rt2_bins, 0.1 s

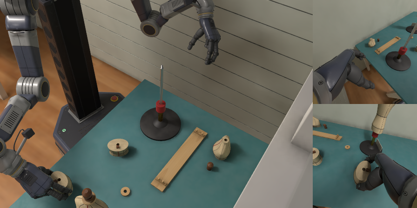R 499 -414 63, -1 44 -90, 100 2 0, 76, tips 15 3 125, 24 94 125, 6 94 125, -10 41 57, -21 41 52. L 470 264 201, -3 -42 -91, -100 9 0, 92, tips 15 7 124, 23 -100 125, 7 -100 125, -10 -40 66, -21 -39 60. Base. Camera 1035 -482 989, -47 44 -77, 67 74 1

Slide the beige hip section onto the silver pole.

0 129 141 140 128 128 128 93 128 128 128 128 128 128 128 128 128 128 128 128 128 128 128 128 128 128 128 128 128 11 128 128 128 128 128 128 128 128 128 128 128 128 128 128 128 128 128 128
